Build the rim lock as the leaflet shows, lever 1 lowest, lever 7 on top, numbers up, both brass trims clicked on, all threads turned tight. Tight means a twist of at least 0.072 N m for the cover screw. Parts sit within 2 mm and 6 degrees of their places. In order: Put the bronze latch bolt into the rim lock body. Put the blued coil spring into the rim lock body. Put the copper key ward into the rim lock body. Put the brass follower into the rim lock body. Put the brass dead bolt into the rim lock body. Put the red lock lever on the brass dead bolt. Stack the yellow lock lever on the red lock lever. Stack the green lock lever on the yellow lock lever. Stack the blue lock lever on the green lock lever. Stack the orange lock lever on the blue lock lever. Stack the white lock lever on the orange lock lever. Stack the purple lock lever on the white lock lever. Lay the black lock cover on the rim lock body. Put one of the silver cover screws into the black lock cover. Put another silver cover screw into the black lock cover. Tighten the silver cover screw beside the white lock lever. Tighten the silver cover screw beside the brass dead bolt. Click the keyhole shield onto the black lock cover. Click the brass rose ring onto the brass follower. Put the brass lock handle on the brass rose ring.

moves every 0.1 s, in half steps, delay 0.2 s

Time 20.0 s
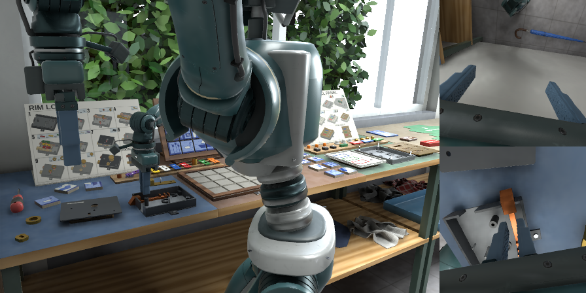C514 R445604510500600498449501586014e496527562 L447537376500600500544500410110e495472320

R466480568500512500500
R456494588501516498500e511490505
R451500599501518498500e505492503
R449500598502518501500e500496500
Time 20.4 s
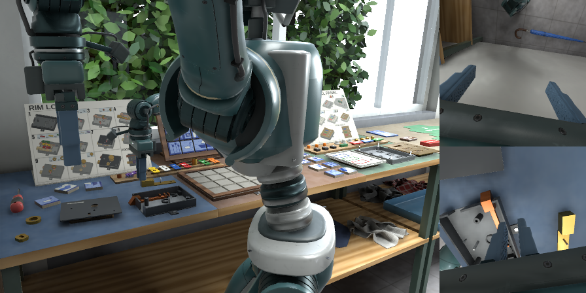C514 R438599525500600499457501590017e500524564 L448537376500600500544500410110e495472320

R450500596502518501500e495502497
R451500594502518501500e487504494
R451502594502516501500e480502491
R457506586502514501500
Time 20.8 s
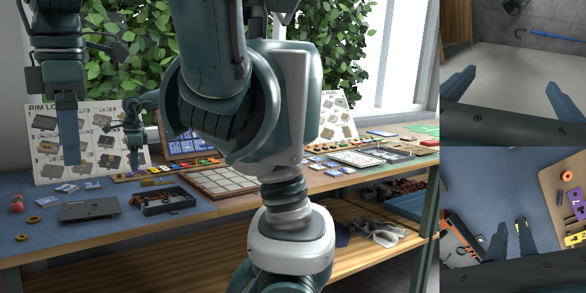C514 R427599549500600499471501596017e498524563 L447537376500600500544500410110e495472320

R468516562502512501500
R481528535502508501500
R490536515
R497534505
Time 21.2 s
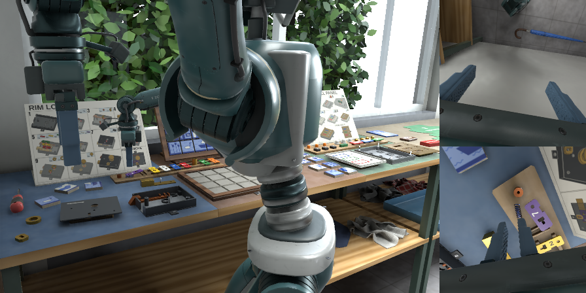C514 R421602560500600500478500597017e493526561 L447537376500600500544500410110e495472320

R501520503500500500500
R500506500
hold
hold
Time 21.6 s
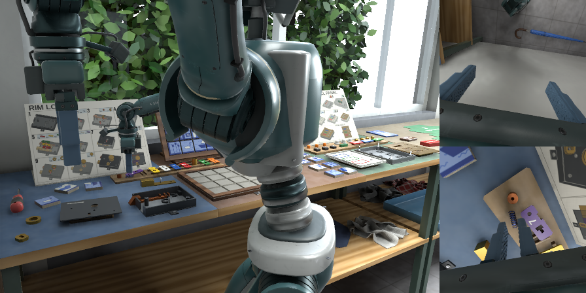C514 R421607561500600500478500598017e492528560 L447537376500600500544500410110e495472320

R502512501
R502522501
R500524500
R498520499
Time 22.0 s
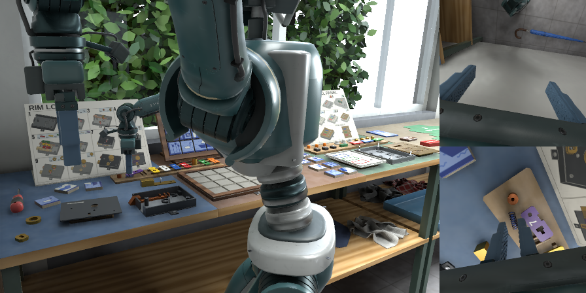C514 R421609561500600500478500598017e492529560 L447537376500600500544500410110e495472320

R500512500
hold
hold
R500500500501500498493
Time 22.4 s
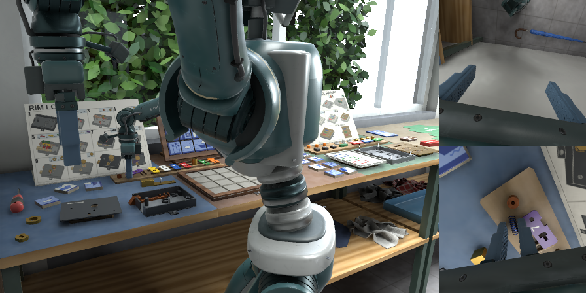C514 R421612561500600500478500598017e491530559 L447537376500600500544500410110e495472320

hold
R500502500500500500500
R502500501500500500496
hold
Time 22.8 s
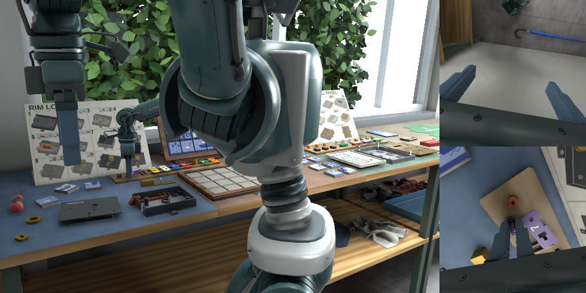C514 R421612561500600500478500598011e491530559 L447537376500600500544500410110e495472320

hold
R500500500500500500497
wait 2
R500484500
R500470500
R507462494
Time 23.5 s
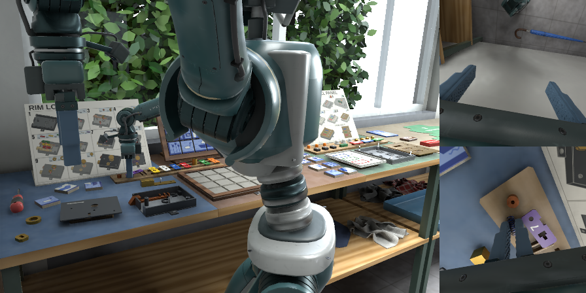C514 R421612561501600500478500597010e491530559 L447537376500600500544500410110e495472320

R518464484500496500500
R540476468500490500500
R562490449500488500500
R578498437500486500500
